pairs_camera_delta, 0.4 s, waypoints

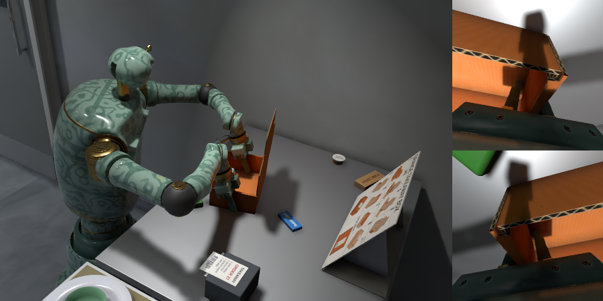R 29 192 1485, 30 85 44, 23 -51 83, 26. L 87 66 1686, 30 84 44, 23 -52 82, 26. Base. Camera 980, 6 -84 -54

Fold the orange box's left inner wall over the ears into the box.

R: position x=+1 y=+4 z=+3 rotation rx=-0.3 ry=+0.3 rz=-0.4 | L: position x=-5 y=-76 z=-49 rotation rx=-0.1 ry=+0.0 rz=-0.8
